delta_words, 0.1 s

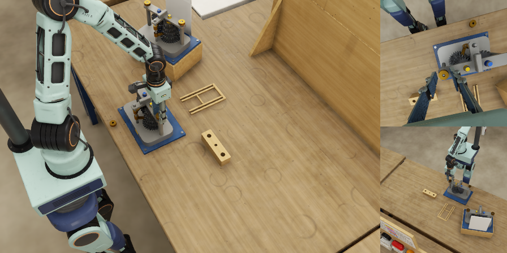R -110 1130 862, -1 100 -1, -52 0 85, 39. Base. Camera 1301, 0 81 58, 100 0 0

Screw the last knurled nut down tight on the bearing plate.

R left 3 up 11 away 1 ccw 3 open 3 B500500500
